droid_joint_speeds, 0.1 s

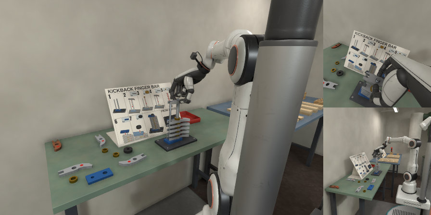R joints 39 -8 101 12 85 -65, 496 -147 212, -5 32 -95, 100 2 -4, 15, tips 24 41 154, 25 91 156, 9 64 89, -14 61 80, -31 59 72. Torso joints 275. Base. Camera -156 380 451, 79 -53 -30, -55 -84 2

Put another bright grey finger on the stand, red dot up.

[-0.01, 0.01, 0.31, 0.19, -0.33, -0.07, 1.00, 0.000, 0.000, 0.000, 0.000, 0.000, 0.000, 0.000, 0.000, 0.000, 0.000, 0.000, 0.000, 0.000, 0.000, 0.000, 0.000, 0.000, 0.000, 0.00]
